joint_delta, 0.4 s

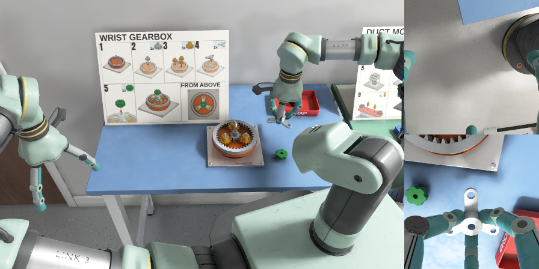R joints 115 37 -111 101 -102 98 -110, 496 -193 83, 1 0 -100, 76 -65 0, 22, tips 0 -19 146, 16 9 146, -17 10 146. L joints -15 124 18 101 -89 101 -102, 398 445 178, 0 0 -100, 0 -100 0, 142, tips 0 82 147, 71 -41 147, -71 -41 147. Torso joints 256. Camera -145 262 803, 65 -20 -73, -31 -95 -1

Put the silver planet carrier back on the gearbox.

R533380540436550539389485t500514494i482490489m518490489 L499500500500500500500500
